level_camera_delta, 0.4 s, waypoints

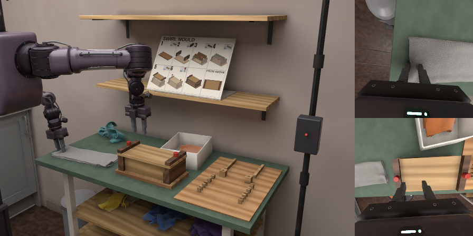R -175 520 1457, 3 100 6, 88 0 -48, 43. L -627 711 1681, 16 98 -7, 90 -18 -39, 23. Base. Camera 1588, 0 30 95, 100 0 0

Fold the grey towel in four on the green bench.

R500500500 L503502498497500495494
